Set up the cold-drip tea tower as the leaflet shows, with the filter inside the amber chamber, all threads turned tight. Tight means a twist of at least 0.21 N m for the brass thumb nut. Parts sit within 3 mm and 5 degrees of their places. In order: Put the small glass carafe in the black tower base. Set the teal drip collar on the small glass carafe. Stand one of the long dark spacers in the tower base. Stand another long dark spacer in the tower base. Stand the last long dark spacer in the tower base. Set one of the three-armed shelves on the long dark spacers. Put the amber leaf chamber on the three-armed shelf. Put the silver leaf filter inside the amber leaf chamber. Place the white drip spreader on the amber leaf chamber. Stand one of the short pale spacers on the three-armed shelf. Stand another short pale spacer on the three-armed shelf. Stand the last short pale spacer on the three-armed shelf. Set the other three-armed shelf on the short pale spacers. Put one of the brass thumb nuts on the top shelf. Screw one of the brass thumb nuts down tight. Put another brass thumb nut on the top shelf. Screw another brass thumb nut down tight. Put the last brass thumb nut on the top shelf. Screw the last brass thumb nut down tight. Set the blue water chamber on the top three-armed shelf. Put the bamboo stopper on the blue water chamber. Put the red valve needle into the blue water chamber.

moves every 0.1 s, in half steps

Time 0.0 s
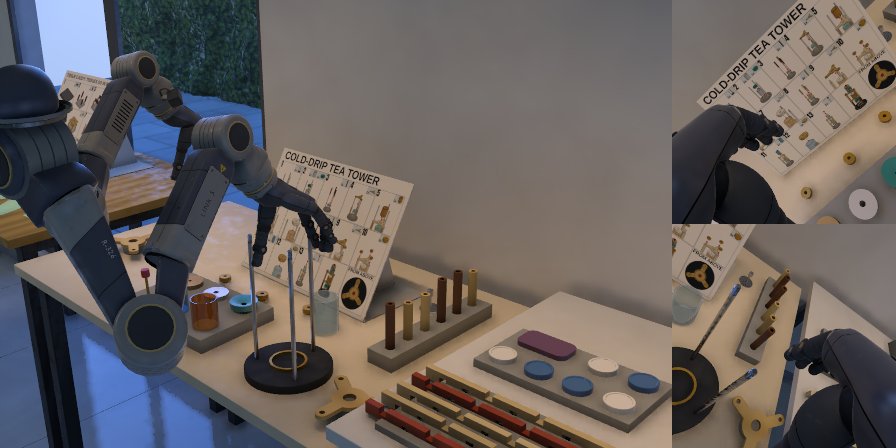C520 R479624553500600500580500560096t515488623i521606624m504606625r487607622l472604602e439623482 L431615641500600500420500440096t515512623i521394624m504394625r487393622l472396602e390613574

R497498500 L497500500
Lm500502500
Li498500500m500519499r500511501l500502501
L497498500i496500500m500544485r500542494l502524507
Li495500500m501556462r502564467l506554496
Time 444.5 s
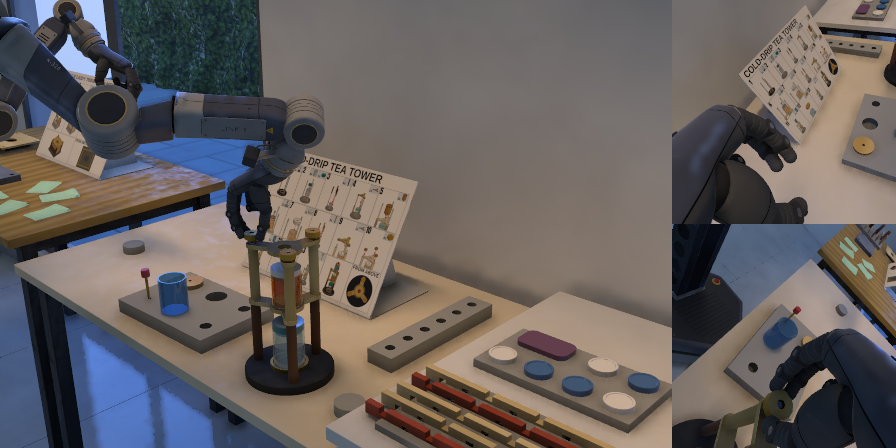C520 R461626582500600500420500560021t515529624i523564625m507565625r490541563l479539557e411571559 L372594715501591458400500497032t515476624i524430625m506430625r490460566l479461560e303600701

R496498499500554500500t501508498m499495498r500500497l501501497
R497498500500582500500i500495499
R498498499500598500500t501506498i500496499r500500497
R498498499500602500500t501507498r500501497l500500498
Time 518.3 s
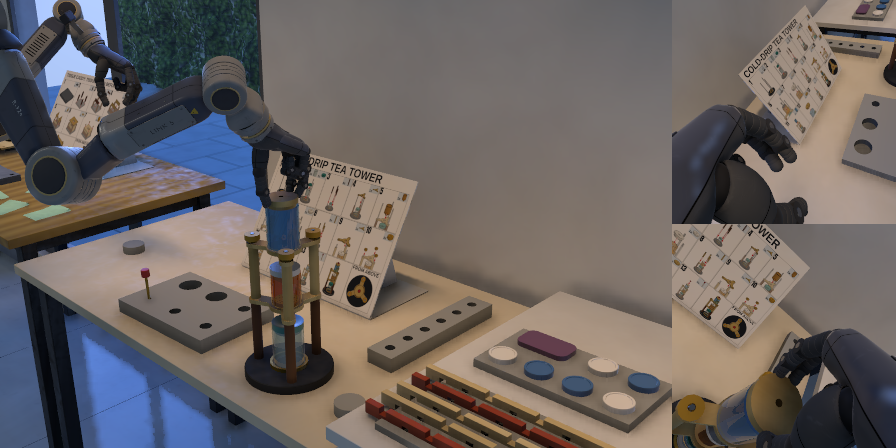C520 R475608577502600501565498576050t515515624i525579626m507582625r490543556l478541551e391592557 L372594715501591458400500497032t515476624i524430625m506430625r490460566l479461560e303600701

R497506500
hold
hold
Rt502510499i498490499
Rt501504500i499497500
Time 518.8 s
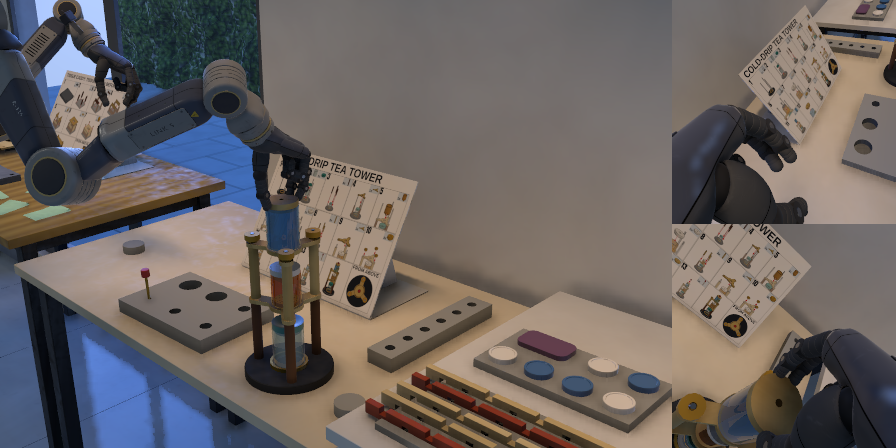C520 R475609577502600501565498576050t515515624i525579626m507582625r490543556l478541551e391592557 L372594715501591458400500497032t515476624i524430625m506430625r490460566l479461560e303600701

Rt500499500i500501500m500501500
Rt500498500i501502500m500503500
Rt500497500i500503500m500504500
Rt500496500i500504500m500505500
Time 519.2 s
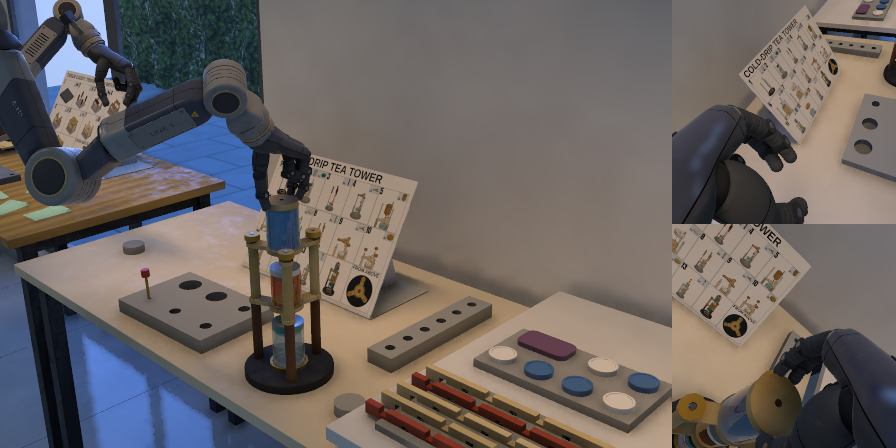C520 R475609577502600501565498576055t515513624i525582626m507584625r490543556l478541551e391592557 L372594715501591458400500497032t515476624i524430625m506430625r490460566l479461560e303600701

Rt500493500i499507500m500505500r500498504l500500503
Rt500495500i499505499m500502500l500499503
Rr500498507l501498506
Rr500500504l500499504
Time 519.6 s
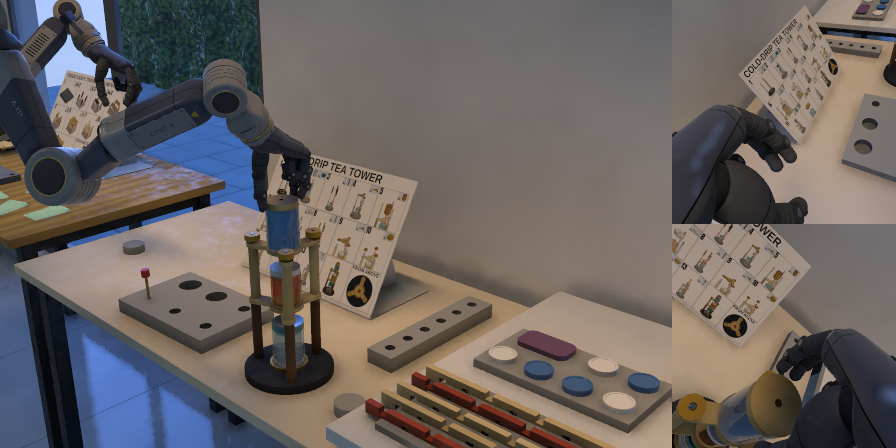C520 R475609577502600501565498576066t515507624i524587625m507588625r490541560l478540554e391592557 L372594715501591458400500497032t515476624i524430625m506430625r490460566l479461560e303600701

Rr500500503l500500503
Rr500500502l500500502
R496494499r500500502
R494472501r500500502
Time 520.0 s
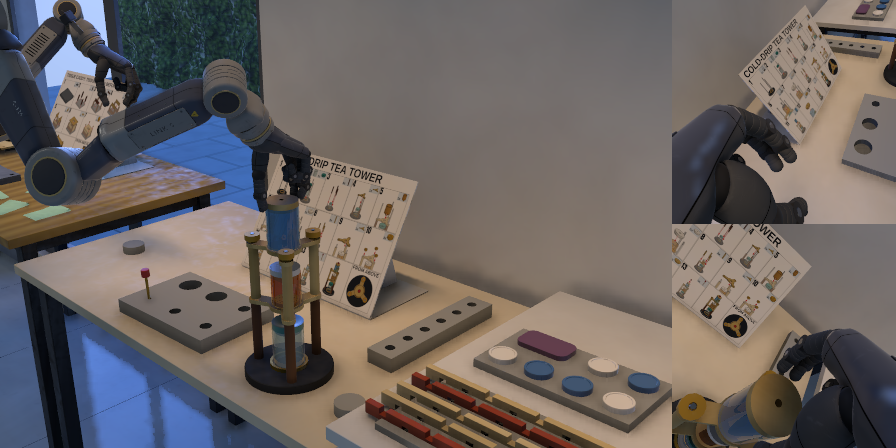C520 R475609577502600501565498576066t515507624i524588625m507588625r490541564l478540558e391592557 L372594715501591458400500497032t515476624i524430625m506430625r490460566l479461560e303600701

R491450506r500500502l501500501
R470446521500498500500
R449458537500496500500r500499501e488508499
R432496550500494500500l500499501
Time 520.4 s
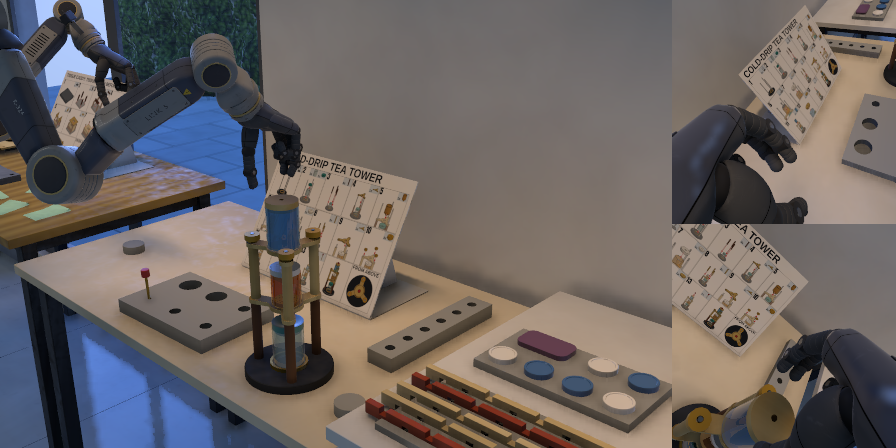C520 R469599582503600500564498576066t515507624i524588625m507588625r490541566l479540559e391592557 L372594715501591458400500497032t515476624i524430625m506430625r490460566l479461560e303600701

R427532554500494500500
R426552555502494501500
R427554554500494503500
R427556554499494502500
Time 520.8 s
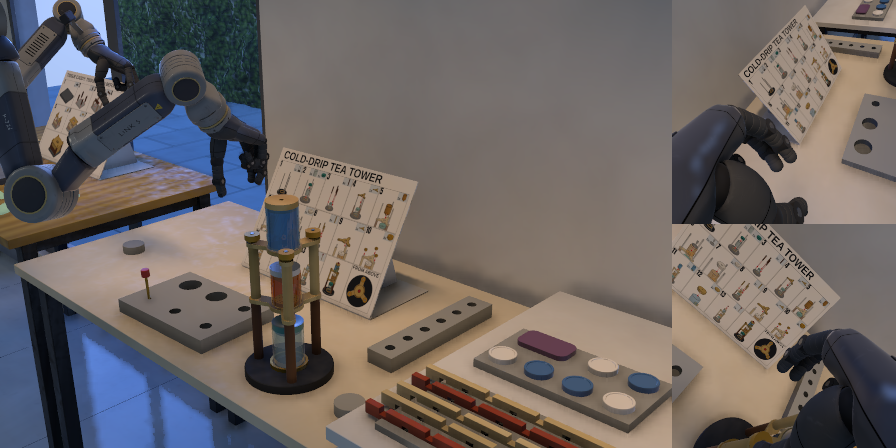C520 R454608593502600501561498579066t515507624i524588625m507588625r490540566l479539560e377602564 L372594715501591458400500497032t515476624i524430625m506430625r490460566l479461560e303600701

R427556554499494502500
R427554554500494500500
R427554554500494500500
R427556554499494502500
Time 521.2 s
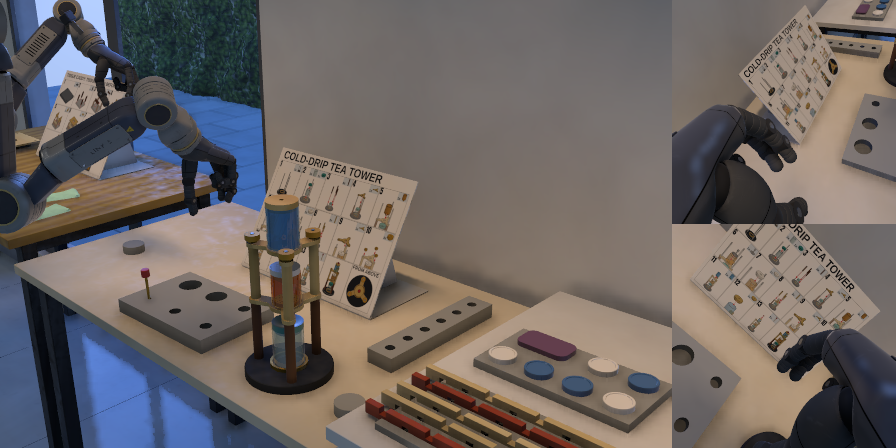C520 R438621605502600500558499582066t515507624i524588625m507588625r490540566l479539560e359608575 L372594715501591458400500497032t515476624i524430625m506430625r490460566l479461560e303600701

R427556554500494503500
R428554552502494501500
R428554552500494500500
R428556552500494500500
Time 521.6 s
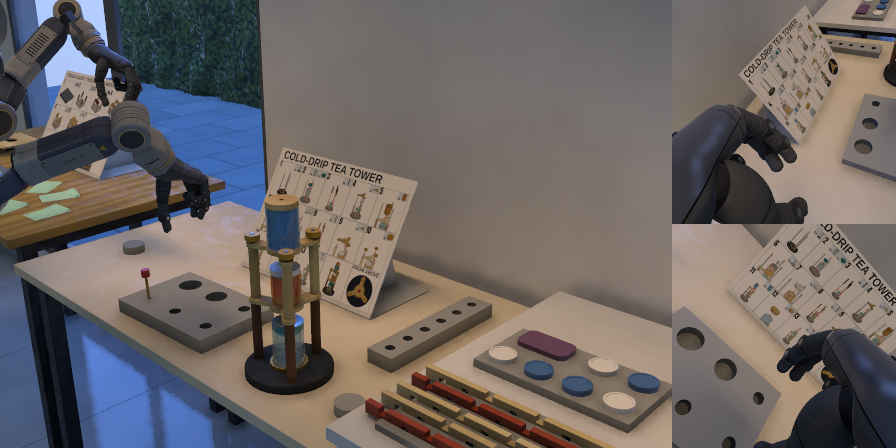C520 R423633617501600500554499584066t515507624i524588625m507588625r490540566l479539560e339609587 L372594715501591458400500497032t515476624i524430625m506430625r490460566l479461560e303600701

R428556552500494500500e414476549
R428556552499496502500e417470544
R428554552499496502500
R432556550500494500500
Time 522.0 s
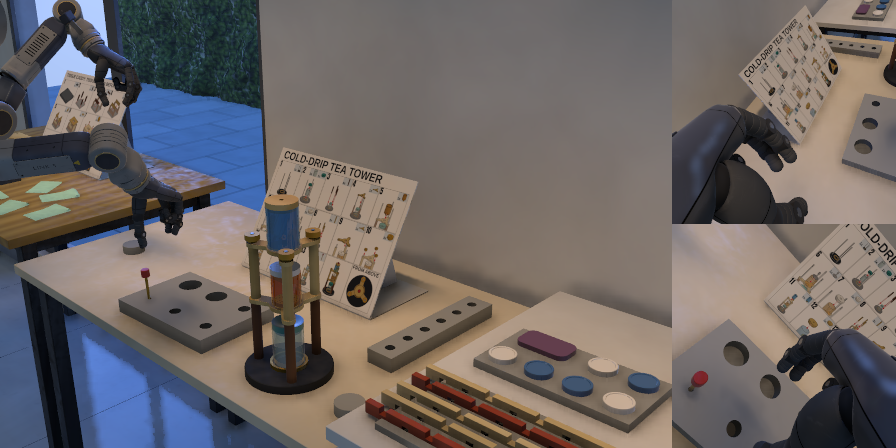C520 R407645629500600500551500586066t515507624i524588625m507588625r490540566l479539560e321602596 L372594715501591458400500497032t515476624i524430625m506430625r490460566l479461560e303600701

R439556545
R451552534500498500500
R467544523500498500500e477484508
R483526510
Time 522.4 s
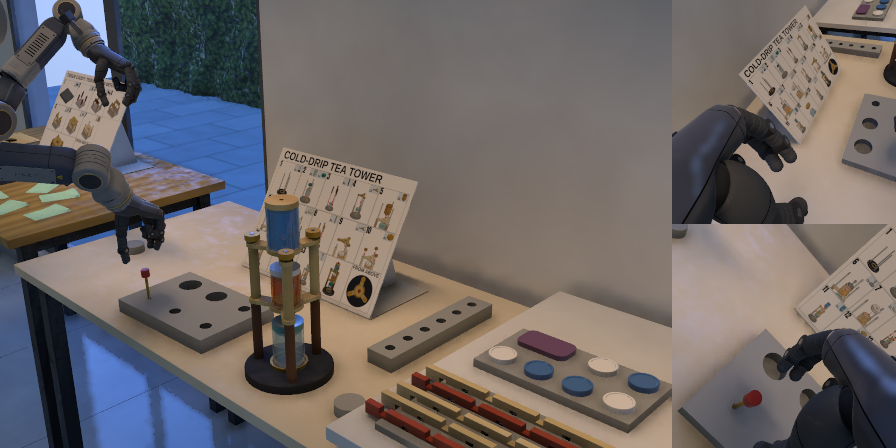C520 R396657637500600500548500587066t515507624i524588625m507588625r490540566l479539560e312597598 L372594715501590457400500497032t515476624i524430625m506430625r490460566l479461560e303600701

hold
R500500497
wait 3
R500500497
R502500497
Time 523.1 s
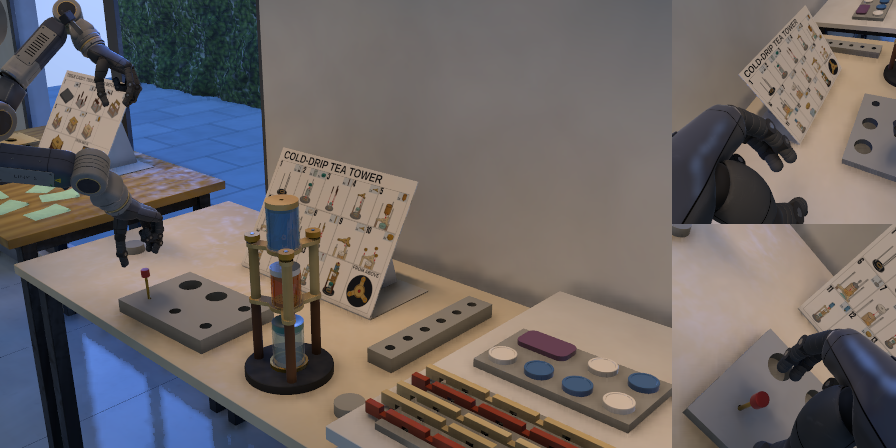C520 R396658637500600500548500587066t515507624i524588625m507588625r490540566l479539560e311597598 L372594715501590457400500497032t515476624i524430625m506430625r490460566l479461560e303600701

hold
R500500497
hold
hold
R501514508t500508500i500490500m500492500
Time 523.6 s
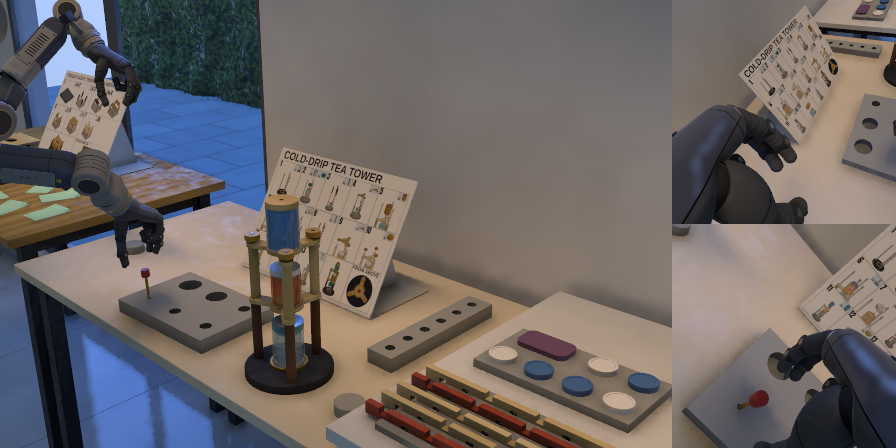C520 R396658637500600500548500587066t515507624i524588625m507588625r490540566l479539560e312597598 L372594715501590457400500497032t515476624i524430625m506430625r490460566l479461560e303600701

R504528518t500512500i500487500m500488500
R506536516i500487500m500488500
R504534508t500509500i500495500m500495500
R502530501t500503500i500496500m500495500
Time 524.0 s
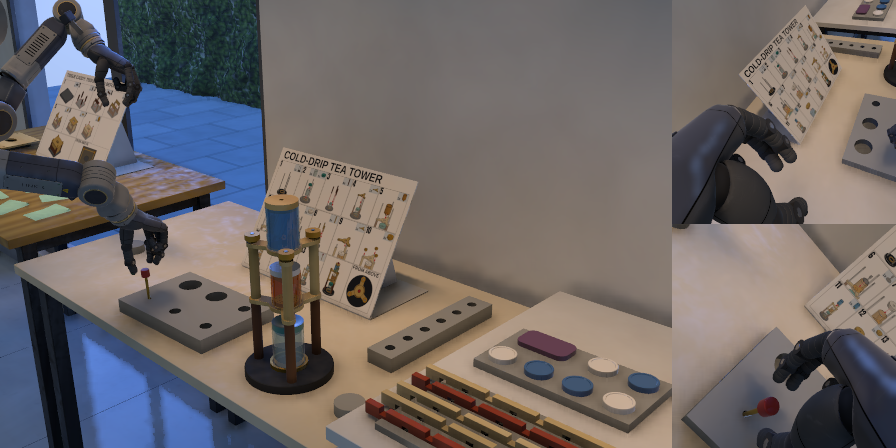C520 R397665641500600500548500587042t515518624i524574625m507575625r490540566l479539560e315599597 L372594715501590457400500497032t515476624i524430625m506430625r490460566l479461560e303600701

R498522499t500502500
R497512498m500498500
Rt500507499i499496500m500497500r500500498l500501498
Rt500502500i500499500m500499500r500501500l500501500
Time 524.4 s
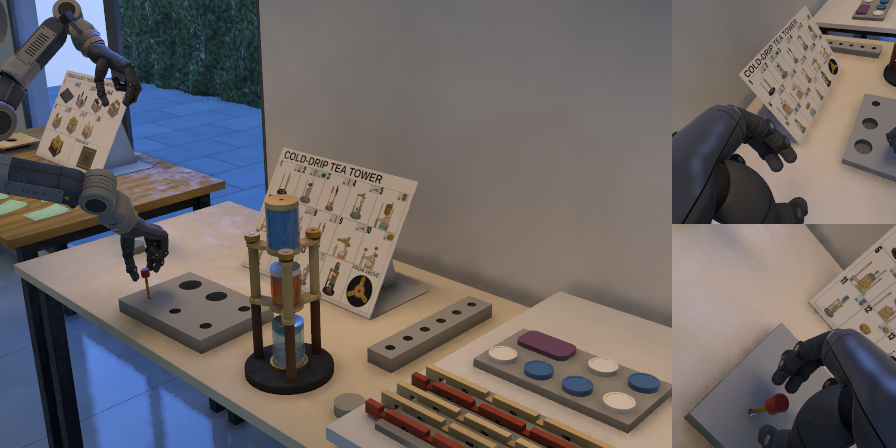C520 R397669641500600500548500587036t515521624i524572625m507572625r490540566l478539559e315599597 L372594715501591458400500497032t515476624i524430625m506430625r490460566l479461560e303600701

Rt499500500i500501500r500500501
Rt500502500i500497500m500497500r500500501
Rt500504500m500496500
Rm500496500
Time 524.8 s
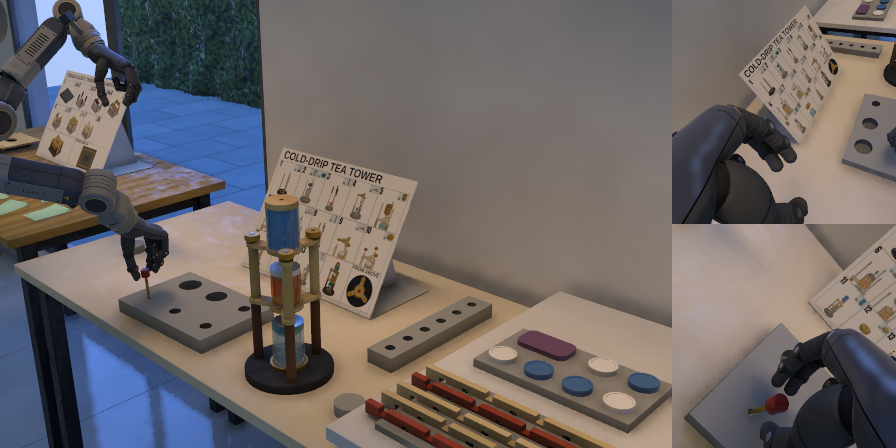C520 R397668641500600500548500587029t515524624i523569625m507569625r490540566l478540560e315599597 L372594715501590457400500497032t515476624i524430625m506430625r490460566l479461560e303600701

Rt500504500i500496500m500496500
Rt500504500i500496500m500496500
Rt500504500i500496500m500496500
Rt500504500i500496500m500495500
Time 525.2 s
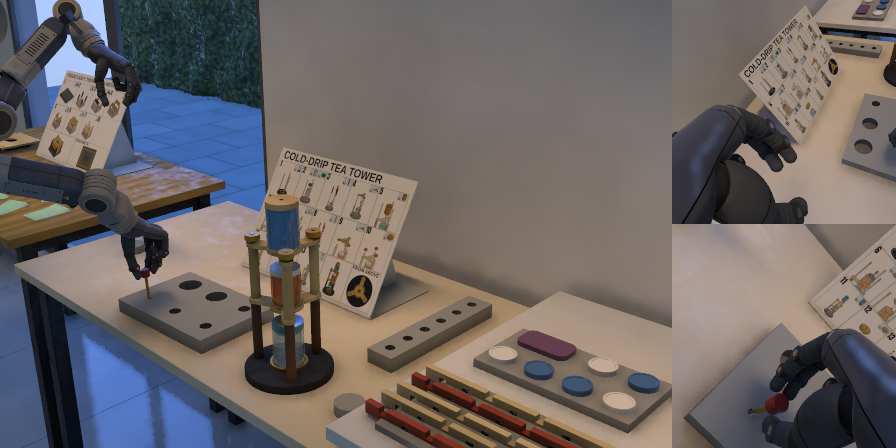C520 R397668641500600500548500587020t515529624i523564625m507564625r490540566l478540560e315599597 L372594715501590457400500497032t515476624i524430625m506430625r490460566l479461560e303600701

Rt500504500i500496500m500495500
Rt500504500i500496500m500495500
Rt500504500i500496500m500495500
Rt500499500i500495500m499500500
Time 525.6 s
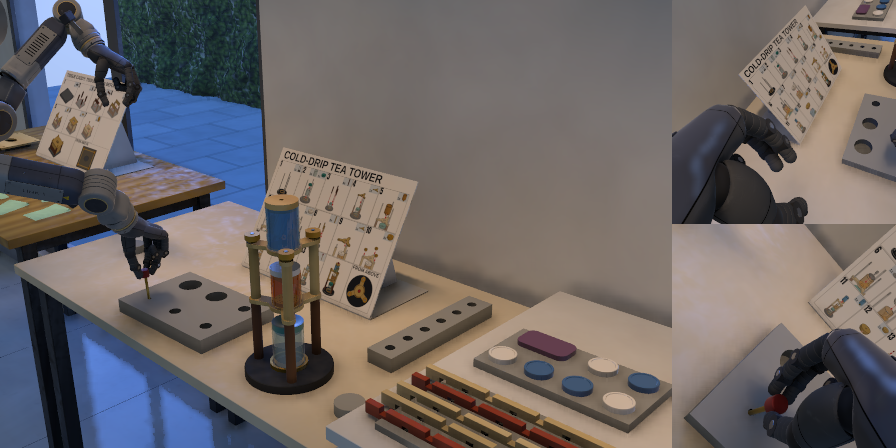C520 R397668641500600500548500587012t515532625i523560625m507559626r490540566l478540560e315599597 L372594715501590457400500497032t515476624i524430625m506430625r490460566l479461560e303600701

Rt500504499i500499500m500499499
Rt500510497i499497499m500497498r500500498l501500498
Rt501512496i499498498m500496498r500500497
Rt501508498l501500497
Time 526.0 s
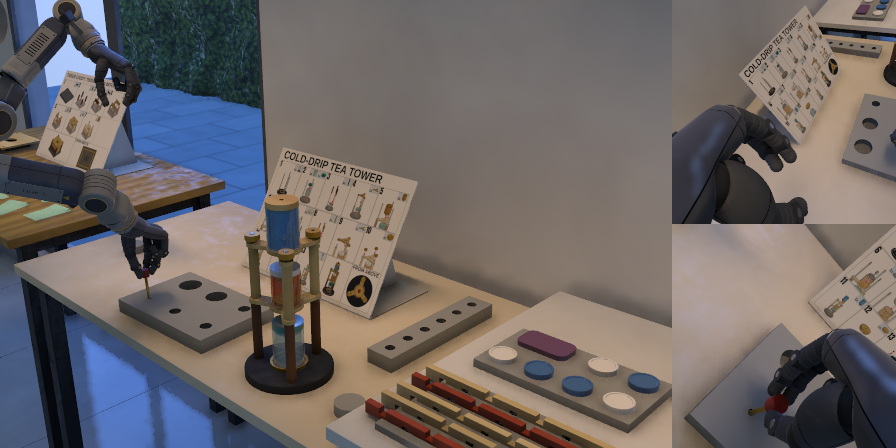C520 R397668641500600500548500587011t515534624i523560626m506559625r490540564l479540558e315599597 L372594715501590457400500497032t515476624i524430625m506430625r490460566l479461560e303600701

Rt501508497i499496498r500500497
Rm500495498r500500497l500500498
Rt501508498r500500497l500500498
Rt501509498r500500497l500500498
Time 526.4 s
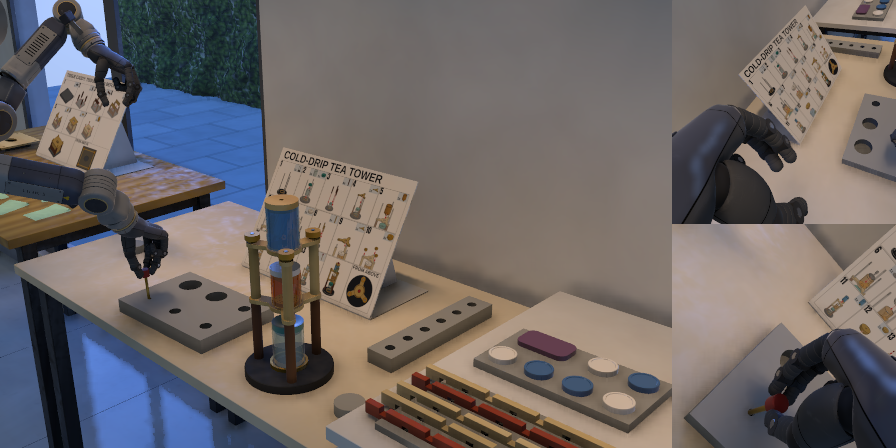C520 R397668641500600500548500587011t516534624i523560625m506559625r490540561l479540556e315599597 L372594715501590457400500497032t515476624i524430625m506430625r490460566l479461560e303600701

R498494499r500500497l500501498
R500472500t501510497i500495499l500501498e496496509
R501444498r500501498l500501498e492494511
R506418492m499495498r500501498l500501498e494496508
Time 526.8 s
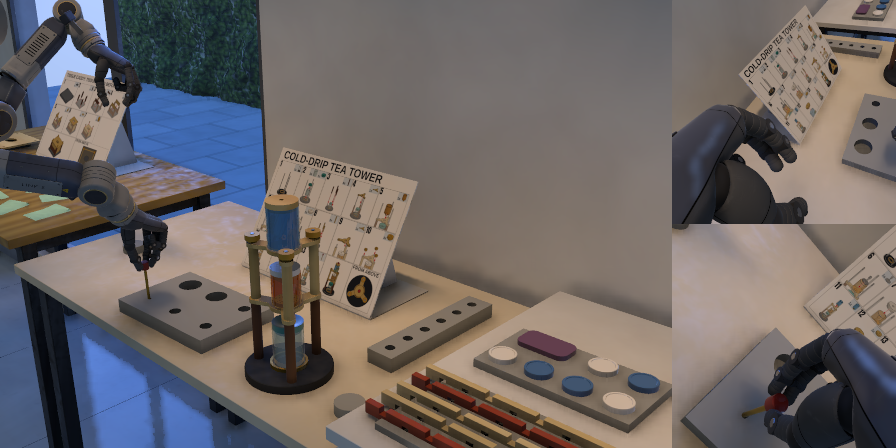C520 R397662641500600500548500587010t516534624i524560625m507559625r490540558l479541553e314598598 L372594715501590457400500497032t515476624i524430625m506430625r490460566l479461560e303600701

R512404487i499494498m499494498l500501498e504502501
R527404475500502500500t501511497r499501499e525516496
R543412464t501512496i498493497e548528488
R555422453502502501500t501513496i498492498m500494498r500502499e572536478
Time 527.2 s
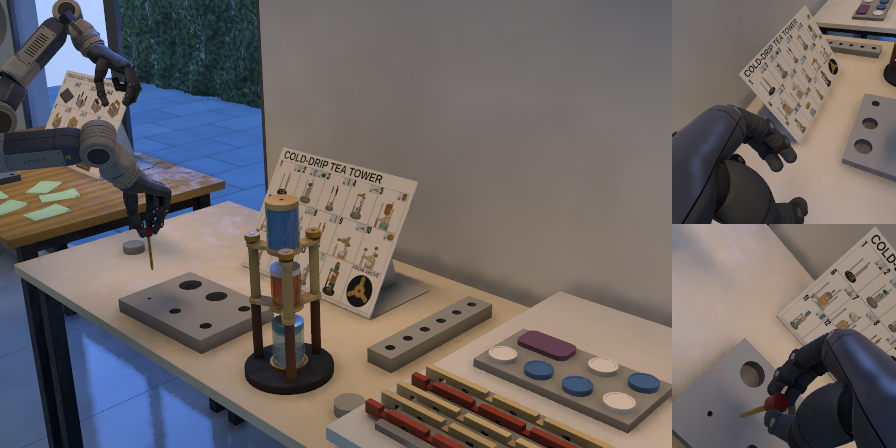C520 R403642636501600500549500587009t516535624i524560625m506558625r490541557l478542551e318601597 L372594715501590457400500497032t515476624i524430625m506430625r490460566l479461560e303600701

R564430448502502501500e589540465
R567436444e602538450
R567436444499502502500e609530437
R567436444500504500500
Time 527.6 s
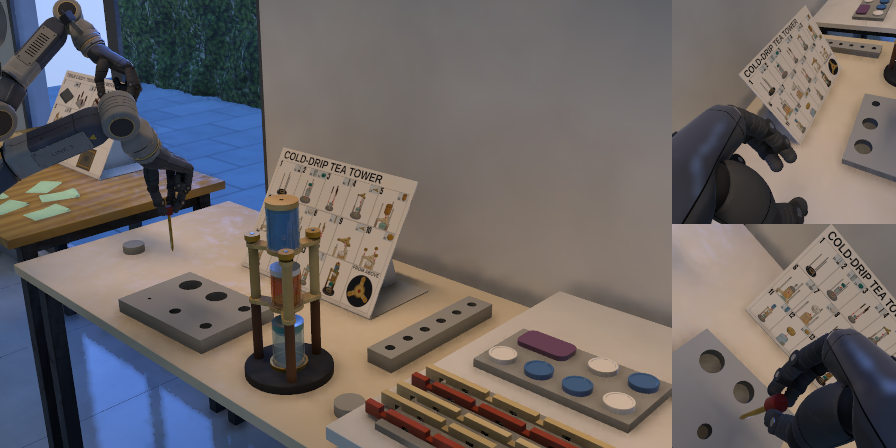C520 R418627625500600500551500586009t516534624i524559626m506558625r490543556l478542551e339609587 L372594715501590457400500497032t515476624i524430625m506430625r490460566l479461560e303600701

R567438444500504500500
R566436446
R567434444502502501500
R568436446
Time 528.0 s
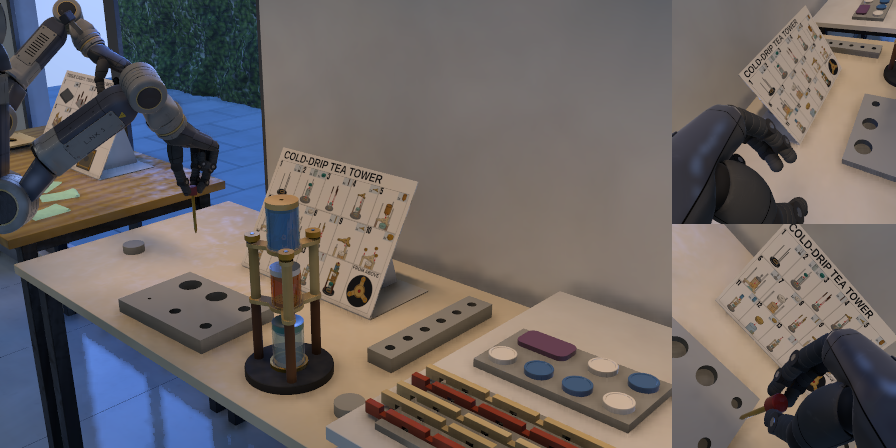C520 R432613613500600500552500585009t516534624i524559626m506558625r490543556l478542551e363607570 L372594715501591458400500497032t515476624i524430625m506430625r490460566l479461560e303600701

R567436447500504500500
R566434446
R566434446501502498500
R566436446501502498500
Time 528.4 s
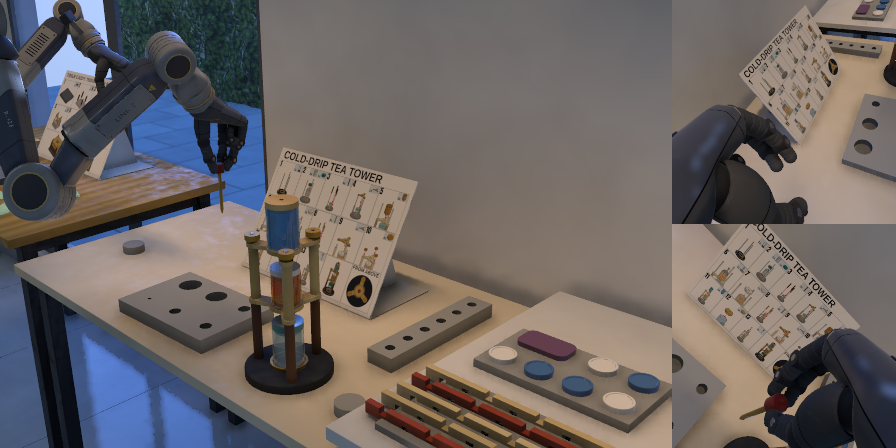C520 R448599601500600500554500584009t516534624i524559626m506558625r490543556l478542551e382598559 L372594715501591458400500497032t515476624i524430625m506430625r490460566l479461560e303600701

R566436446
R564434448498504499500
R564434448
R566436446501502498500
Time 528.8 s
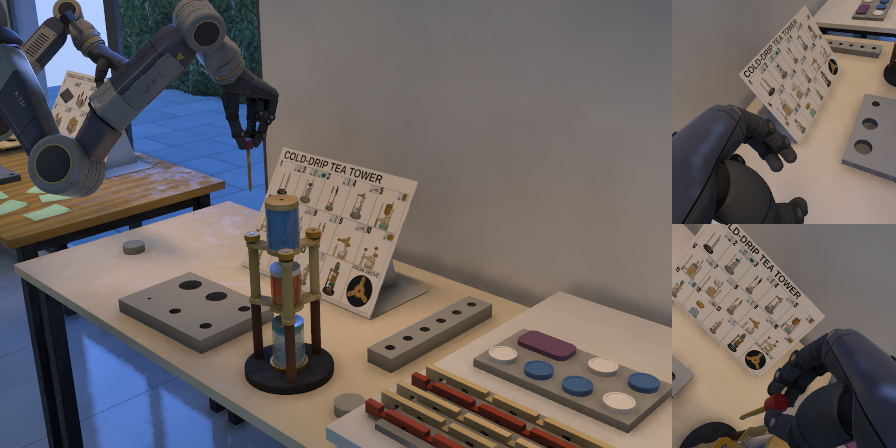C520 R463586589500600500556500583009t516534624i524559626m506558625r490543556l478542551e396585552 L372594715501591458400500497032t515476624i524430625m506430625r490460566l479461560e303600701

R564444445501502498500
R556470452
R548498460
R527522475498502499500
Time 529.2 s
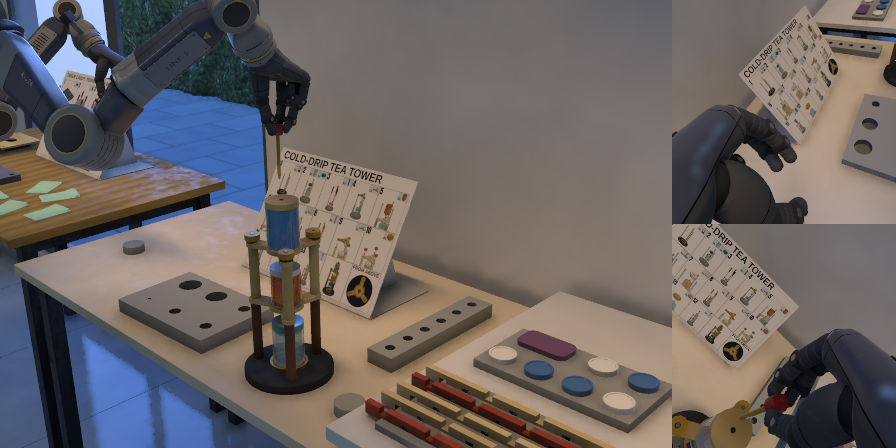C520 R476579579500600500556500583009t516534624i524559626m506558625r490543556l478542551e404574549 L372594715501591458400500497032t515476624i524430625m506430625r490460566l479461560e303600701

R510532490
R500522497
R496506499
hold
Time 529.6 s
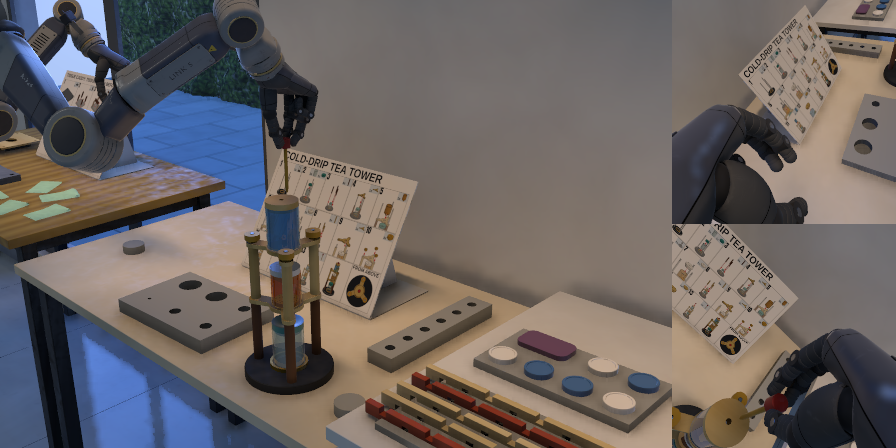C520 R478584577500600500557500582009t516534624i524559626m506558625r490543556l478542551e403576550 L372594715501591458400500497032t515476624i524430625m506430625r490460566l479461560e303600701

hold
hold
Rt500512496i499492497m500494497
R496498502
R495498504
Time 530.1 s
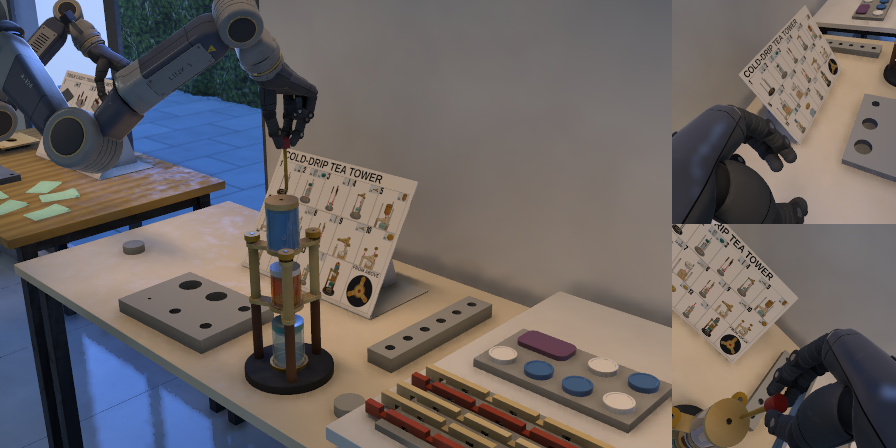C520 R478584578500600500557500582009t515534624i524559625m506558625r490543556l478542551e403576550 L372594715501591458400500497032t515476624i524430625m506430625r490460566l479461560e303600701

hold
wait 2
R496498499
R491502499500500503500
R488504499
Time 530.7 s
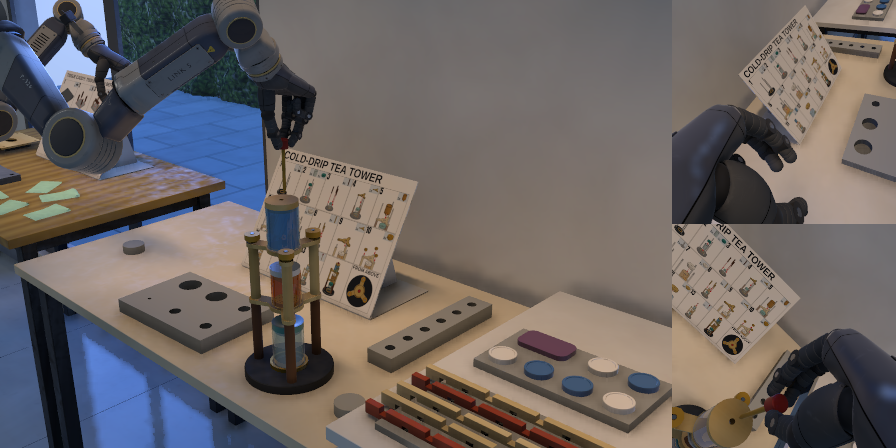C520 R477584578499600500557501582009t515534624i524559625m506558625r490543556l478542551e403576550 L372594715501591458400500497032t515476624i524430625m506430625r490460566l479461560e303600701

R488504499498500503500
R491504499498500503500
R493504500
R494508501
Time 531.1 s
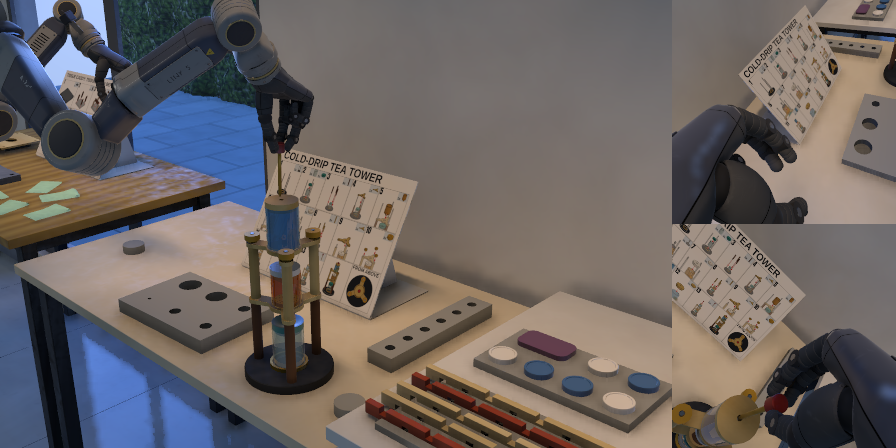C520 R475586577497600499557502582009t515534624i524559625m506558625r490543556l478542551e402577550 L372594715501591458400500497032t515476624i524430625m506430625r490460566l479461560e303600701

R497508500
R497506500
R497506500
R496508499
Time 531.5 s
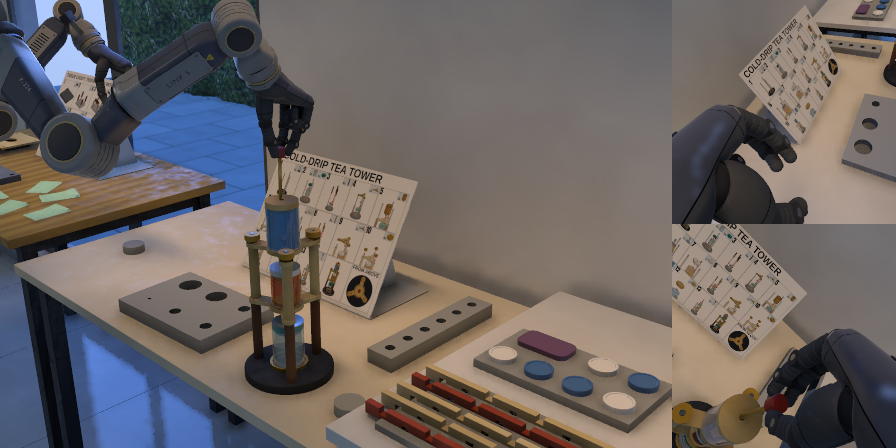C520 R475588577497600499557502582009t515534624i524559625m506558625r490543556l478542551e401578550 L372594715501591458400500497032t515476624i524430625m506430625r490460566l479461560e303600701

R496508499
R497506500t502513496i498492497
hold
hold
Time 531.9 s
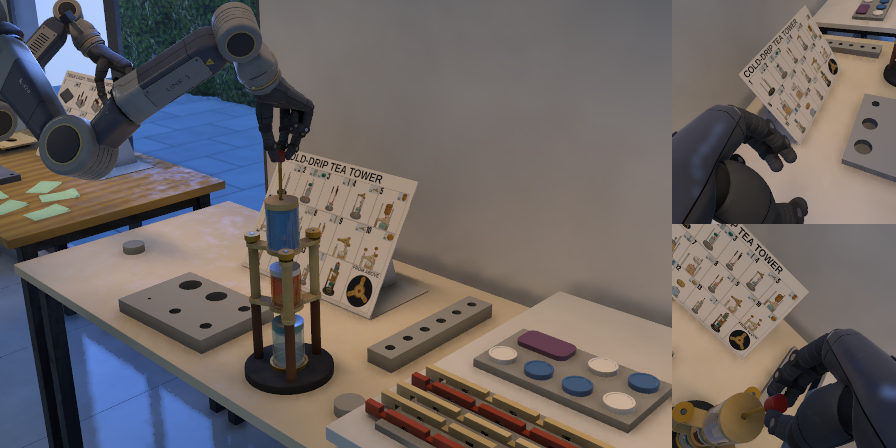C520 R475589577497600499557502582009t515534624i524559625m506558625r490543556l478542551e401579550 L372594715501591458400500497032t515476624i524430625m506430625r490460566l479461560e303600701

hold
R496518499
R496542499
R497554500e480522503
